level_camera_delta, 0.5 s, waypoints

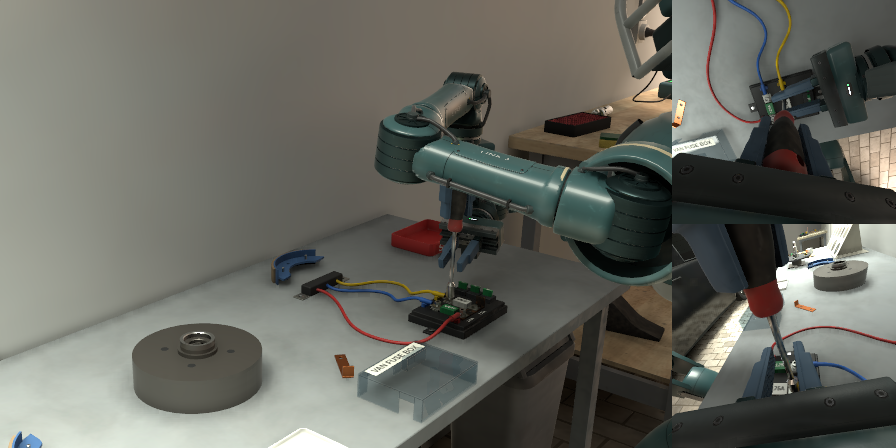R 220 551 1471, -46 29 -84, -88 0 48, 24. L 221 454 1473, -1 100 0, 92 1 40, 33. Base. Camera 652, 1 31 95, 100 -2 0

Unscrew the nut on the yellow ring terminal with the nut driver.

R520487537500500500518 L501499500500371499467 B500500500
